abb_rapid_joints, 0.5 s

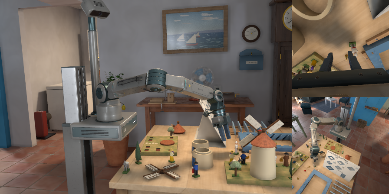R joints -145 -75 -114 83 -89 65 -101, 714 -30 899, 26 -15 -95, 52 85 0, 41. Torso joints 593. Base. Camera 632 -1503 1347, -22 96 -15, 97 22 -4
MoveAbsJ [-144.6,-75.3,-113.6,82.9,-89.5,64.8,-100.6], vmax, fine, tool0;
g_MoveTo 40.9;
Set_torso [592.6];
Set_base [0.0,0.0,0.0];

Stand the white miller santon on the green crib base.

MoveAbsJ [-147.5,-75.3,-114.1,80.3,-91.7,64.0,-100.9], vmax, fine, tool0;
